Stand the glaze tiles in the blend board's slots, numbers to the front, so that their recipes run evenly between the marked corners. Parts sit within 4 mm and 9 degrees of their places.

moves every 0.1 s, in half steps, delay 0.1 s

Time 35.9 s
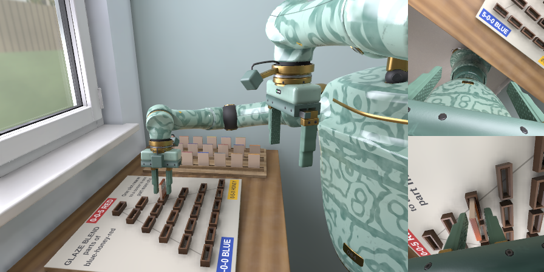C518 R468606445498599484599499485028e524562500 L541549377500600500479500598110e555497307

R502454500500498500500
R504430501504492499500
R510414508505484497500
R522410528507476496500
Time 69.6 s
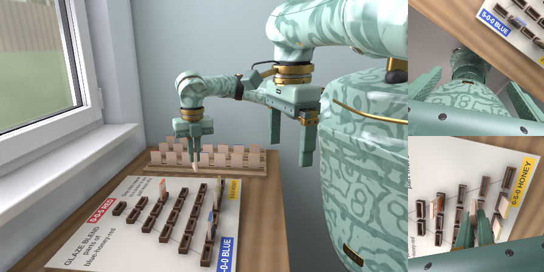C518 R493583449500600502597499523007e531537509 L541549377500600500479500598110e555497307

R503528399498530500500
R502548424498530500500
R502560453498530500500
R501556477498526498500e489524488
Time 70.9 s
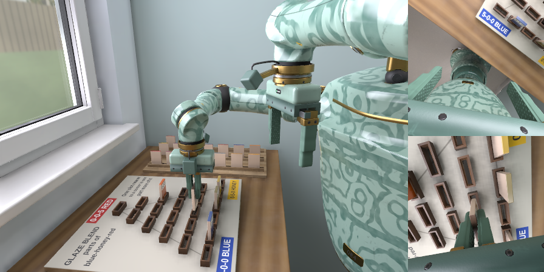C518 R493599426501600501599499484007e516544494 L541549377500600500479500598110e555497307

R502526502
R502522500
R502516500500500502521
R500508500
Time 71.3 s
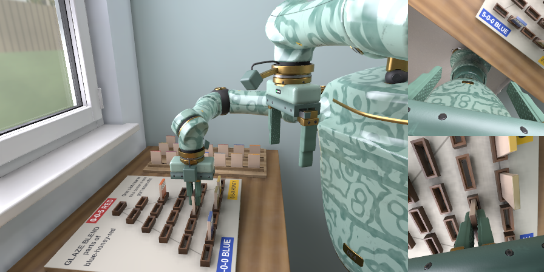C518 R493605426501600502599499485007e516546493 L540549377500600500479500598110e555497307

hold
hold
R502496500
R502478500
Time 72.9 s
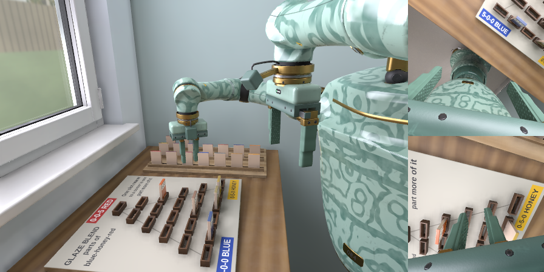C518 R488589469499600503595500533028e541541516 L541549377500600500479500598110e555497307

R486500609502466502500
R488500609504468501500
R488500607504468501500
R486500605502466502500
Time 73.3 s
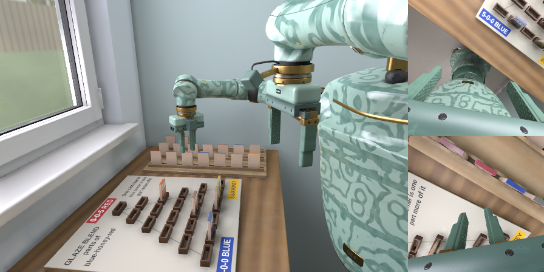C518 R485589492498600504583500555028e552543521 L541549377500600500479500598110e555497307

R486500607502466502500
R488500607504468501500
R488498607505468503500
R486498607503468503500
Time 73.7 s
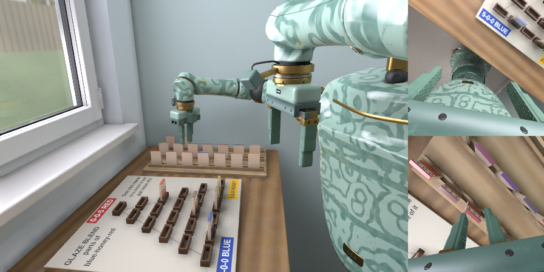C518 R482589515496600503567500574028e556543522 L541549377500600500479500598110e555497307

R486500607502466502500
R486502607504466501500
R487502603503468503500
R487508593503468503500
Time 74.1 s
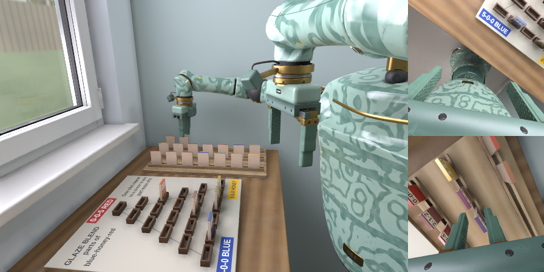C518 R479589539494600503546500589028e553543522 L541549377500600500479500598110e555497307

R488514578502468502500
R491520555504472501500
R494522530504478501500e478496490
R497512515502488502500
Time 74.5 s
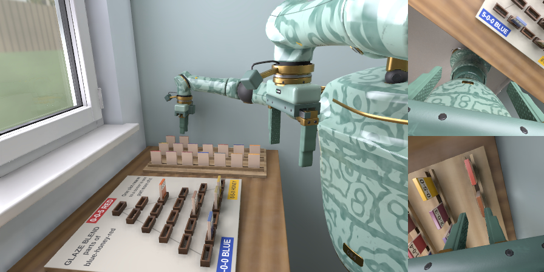C518 R477593556493600501523500597028e542542517 L540549377500600500479500598110e555497307

hold
R500500500
hold
R500502500
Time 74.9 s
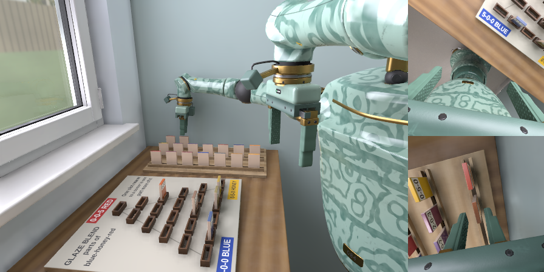C518 R477594557492600502520500598028e542542516 L541549377500600500479500598110e555497307

R500516500502498500500
R498532500
R500544502
R500546500
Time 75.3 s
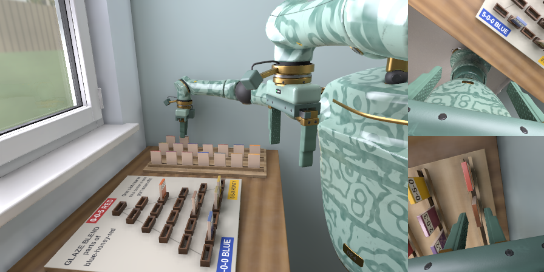C518 R477599558492600502519499598028e541543516 L541549377500600500479500598110e555497307

R502534500
R502518500
R500506500
R500500500
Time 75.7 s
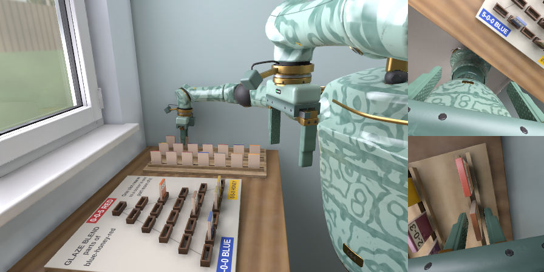C518 R477606558492600502519499598028e541545516 L541549377500600500479500598110e555497307

hold
R502498500500500500472
hold
hold
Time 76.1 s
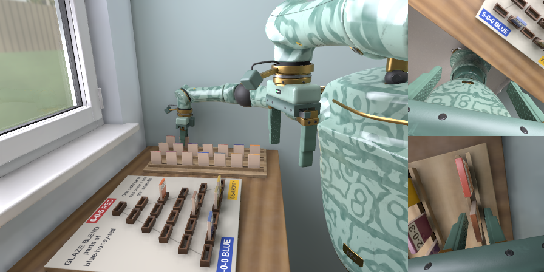C518 R477606558492600502519499598021e541545516 L541549377500600500479500598110e555497307

hold
R500496500
R500484500
R502466500500502500500
R502444500500508500500
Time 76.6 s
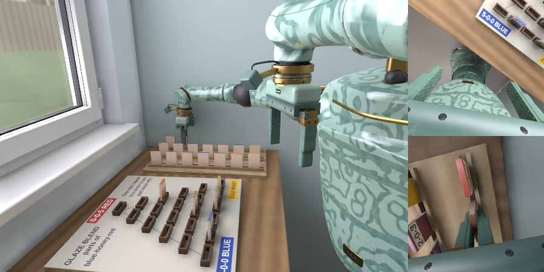C518 R476605558492600502519499598007e541545516 L540549377500600500479500598110e555497307

R503426493500516500500
R503420467500526500500
R503426436500532500500
R504450411500532500500
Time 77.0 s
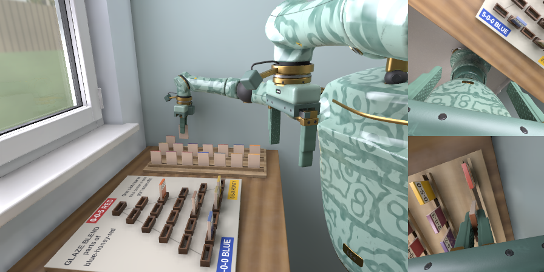C518 R477590555492600503530499595007e545541518 L540549377500600500479500598110e555497307

R504474395498532500500
R503490389498534498500
R504498387498534498500
R504500385498532498500
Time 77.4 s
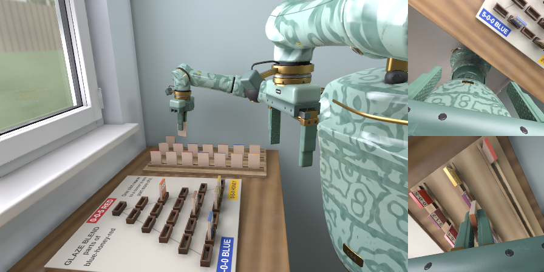C518 R477583534493600506553499585007e552542521 L541549377500600500479500598110e555497307

R504500387498532498500
R504500385498534500500
R504502387498534500500
R504502385498532498500
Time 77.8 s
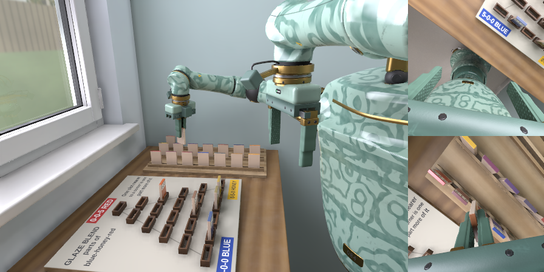C518 R478583509494600508572499569007e551542521 L541549377500600500479500598110e555497307

R504500385498532498500e457488483
R504500387498532498500e455482479
R506500386498532498500
R506502386498534498500
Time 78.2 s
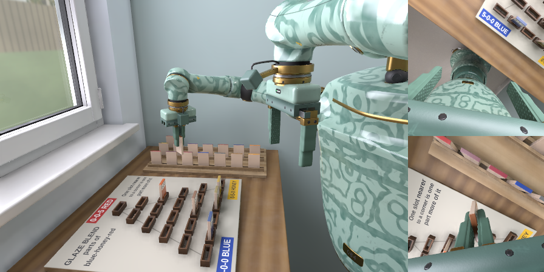C518 R478583485496600509587499549007e542540517 L541549377500600500479500598110e555497307

R504502387498534500500
R504500387498532500500
R504502387498532498500
R503514391498532498500
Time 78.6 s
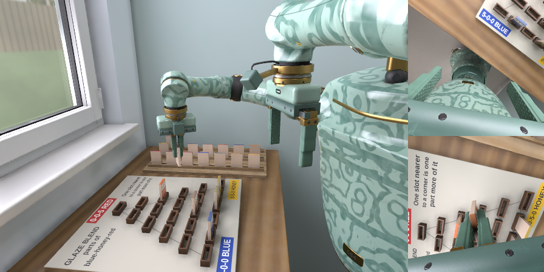C518 R479583460498600510597500525007e530538508 L541549377500600500479500598110e555497307

R505530397500532500500
R504548423500532500500e457522452
R502560453498532500500e475528471
R501554477498528500500
